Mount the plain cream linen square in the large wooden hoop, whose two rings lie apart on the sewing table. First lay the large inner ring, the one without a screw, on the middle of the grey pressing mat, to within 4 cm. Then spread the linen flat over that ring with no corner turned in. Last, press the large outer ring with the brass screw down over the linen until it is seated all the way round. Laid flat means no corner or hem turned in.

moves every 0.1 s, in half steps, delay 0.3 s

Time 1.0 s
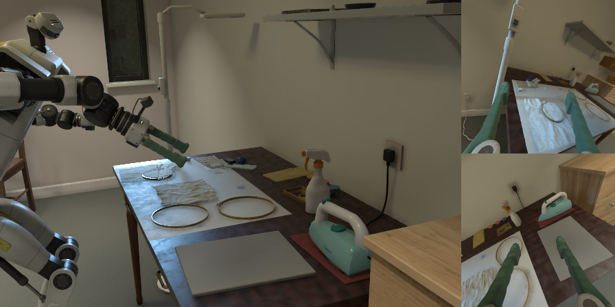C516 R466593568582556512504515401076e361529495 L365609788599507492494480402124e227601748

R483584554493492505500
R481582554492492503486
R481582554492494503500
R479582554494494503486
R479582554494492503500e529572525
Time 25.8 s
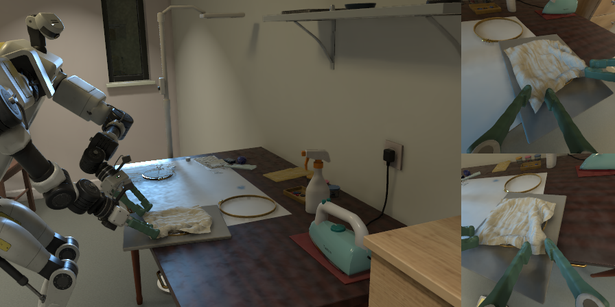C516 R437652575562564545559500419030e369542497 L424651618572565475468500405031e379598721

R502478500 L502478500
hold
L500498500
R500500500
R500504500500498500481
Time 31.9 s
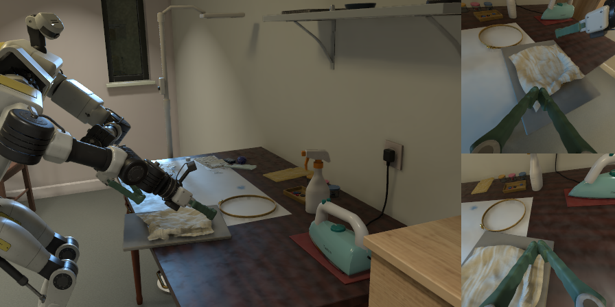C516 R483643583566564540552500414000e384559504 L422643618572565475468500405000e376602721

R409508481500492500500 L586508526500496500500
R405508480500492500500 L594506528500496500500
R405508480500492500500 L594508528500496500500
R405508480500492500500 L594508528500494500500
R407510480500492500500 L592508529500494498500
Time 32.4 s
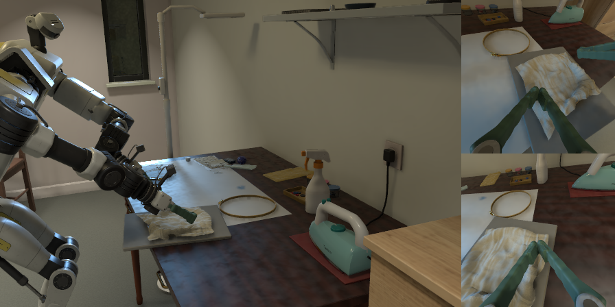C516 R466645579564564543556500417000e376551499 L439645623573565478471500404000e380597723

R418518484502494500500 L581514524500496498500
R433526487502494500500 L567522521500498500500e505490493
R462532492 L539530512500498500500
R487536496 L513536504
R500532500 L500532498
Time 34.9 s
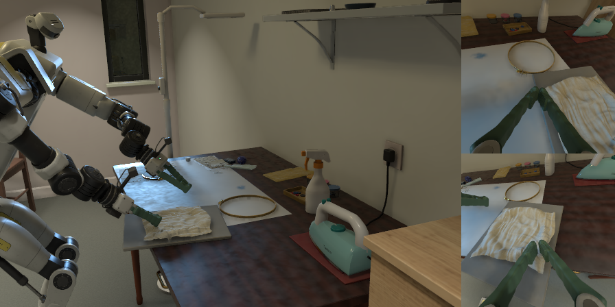C516 R444644576563564544557500418004e367537496 L457643643576564489485500401000e383593732

R588502550500514500503
R588502550500516500500 L498500500
R587502548500516500503
R585502548498514500500e563560550 L500500500
R585502548498514500504e567554557
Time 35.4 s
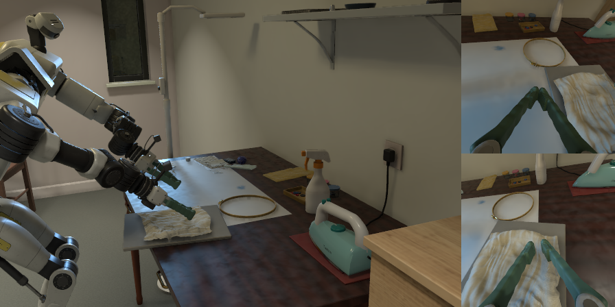C516 R468644590568564535546500411014e379556501 L449642651577564494493500400000e378600738

R588502550500514500500e566550562
R585502548500514500503
R585502548500514500500
R585502548500514500503
R584502548500514500500
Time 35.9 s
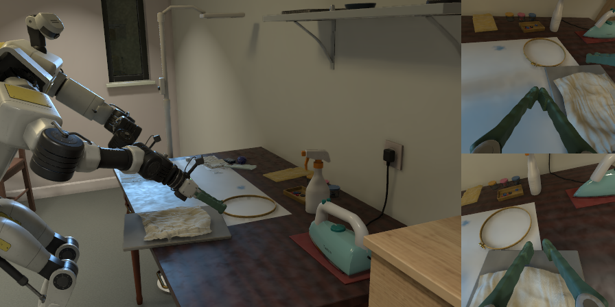C516 R492645603572564526534500406023e396573515 L449642651576564495493500400000e378600738

R579502545498514500500
R561502534498510500500
R540500521500508498500
R520498509
hold
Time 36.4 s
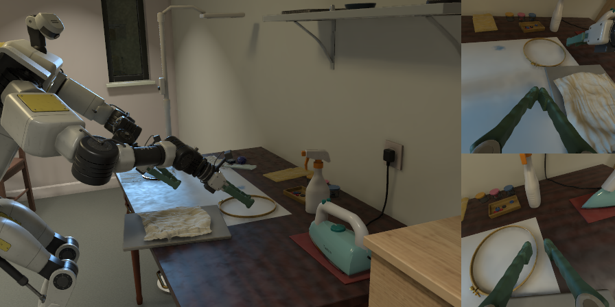C516 R514646616574565517522500402027e411583536 L449642651576564495493500400000e378600738

hold
hold
hold
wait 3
R500502498
hold
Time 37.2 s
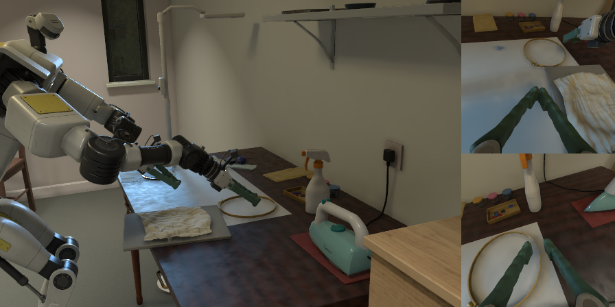C516 R518646618575564515519500402027e415584542 L449642651576564495493500400000e378600738

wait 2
R500524498
R500548498
R500552498
R502538498500500500500
R500528498
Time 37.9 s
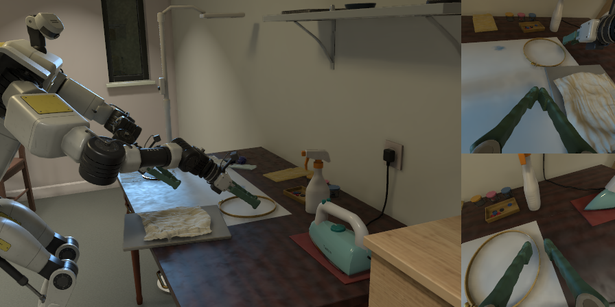C516 R518649617575564515519500402027e414585542 L449642651577564495493500400000e378600738

R498520500
R500512500
hold
hold
hold
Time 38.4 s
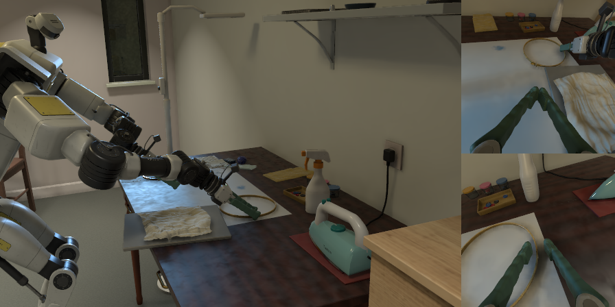C516 R518658617575564515519500402027e413589544 L449642651576564495493500400000e378600738

hold
R500500502
hold
hold
hold
R500500502500500500473
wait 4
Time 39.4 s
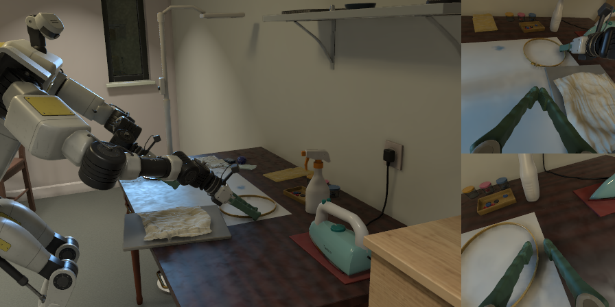C516 R518658617575564515519500402021e413589545 L449642651576564495493500400000e378600738

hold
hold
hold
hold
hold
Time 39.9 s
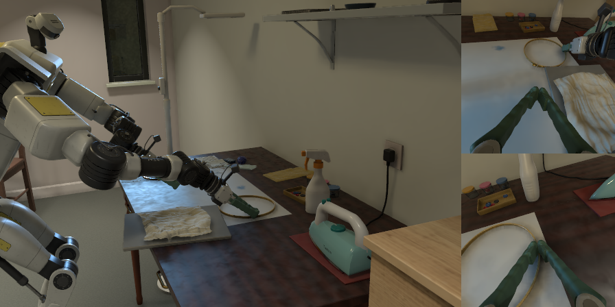C516 R518658617575564515519500402000e413589545 L449642651576564495493500400000e378600738

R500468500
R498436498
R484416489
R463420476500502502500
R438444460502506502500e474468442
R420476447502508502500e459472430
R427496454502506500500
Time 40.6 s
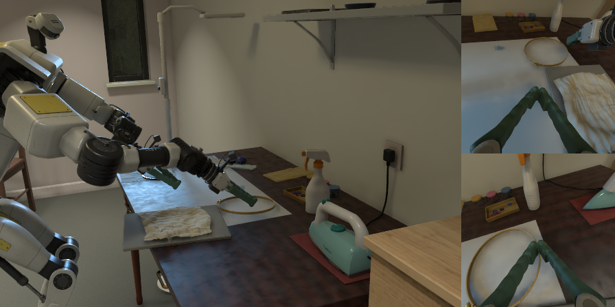C516 R515645616575564515519500402000e413585541 L449642651576564495493500400000e378600738

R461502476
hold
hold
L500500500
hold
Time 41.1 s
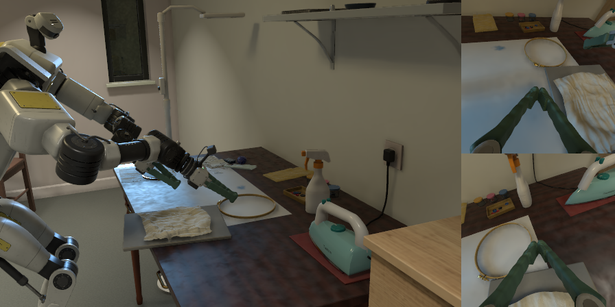C516 R501639607576564512515502401000e405579527 L449642651577564495493500400000e378600738

R507504503500500500510
R527518516500498500509
R546536529498496500518
R561546536498494500500
R563550536498494500514
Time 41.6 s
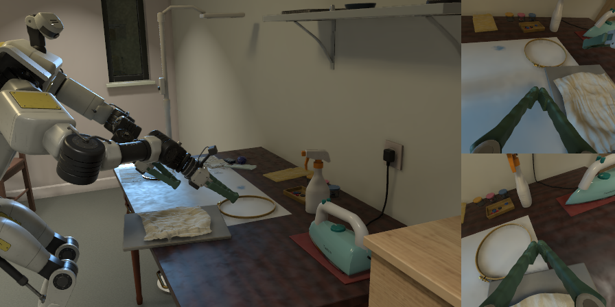C516 R502640607576564512515501401003e406579527 L449642651577564495493500400000e378600738

R548542528
R527532518500498498500
R512528508
R504526501
R500526500
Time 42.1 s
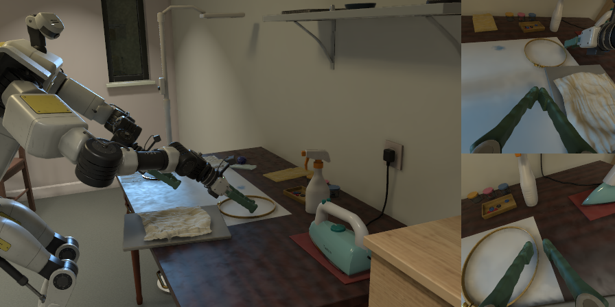C516 R516651615575565514519500402022e412586540 L449642651576564495493500400000e378600738

R500524500
R500514500
hold
hold
hold
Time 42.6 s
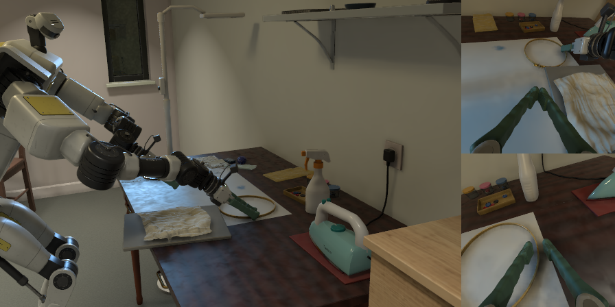C516 R517658616575564515519500402022e413589543 L449642651576564495493500400000e378600738

hold
R502500498
hold
hold
hold
R500500500500500500478
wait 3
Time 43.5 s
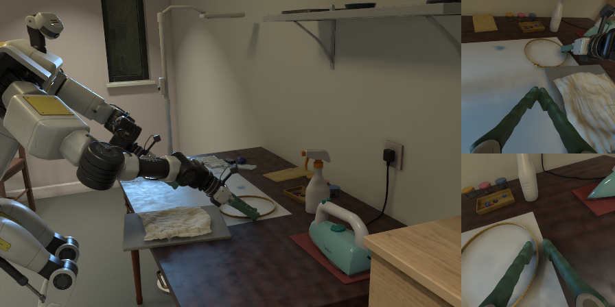C516 R517658616575564515519500402022e413589543 L449642651577564495493500400000e378600738

hold
hold
hold
hold
R502478500
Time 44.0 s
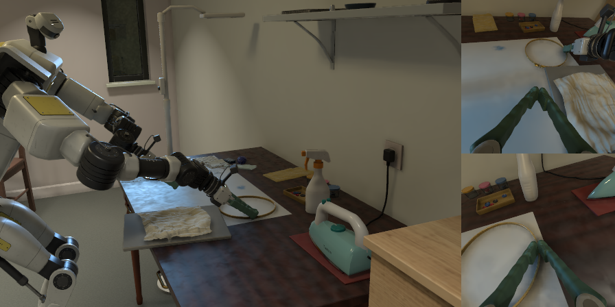C516 R517658616575564515519500402000e413589543 L449642651576564495493500400000e378600738

R502458500
R502446500
R502446502
R505450503
R504458501
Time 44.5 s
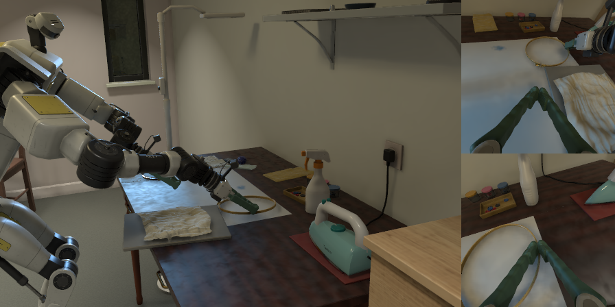C516 R518653616576564515519500402000e413587542 L449642651576564495493500400000e378600738

R502474500
R500492500
hold
hold
R477490486
